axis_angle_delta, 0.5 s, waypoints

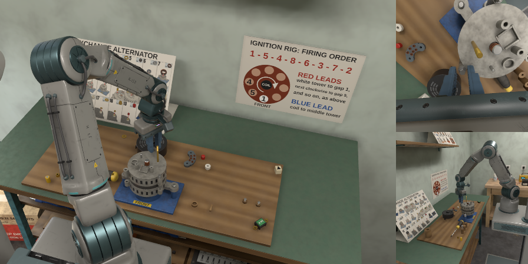R 480 30 163, 0 -1 -100, -83 55 -1, 19. Base. Camera -416 -314 1087, 73 17 -67, 26 -96 4

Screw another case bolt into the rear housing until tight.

position: 0.0 0.0 0.0; rotation: 0.01 0.01 1.00 63.0
base: 0.0 0.0 0.0
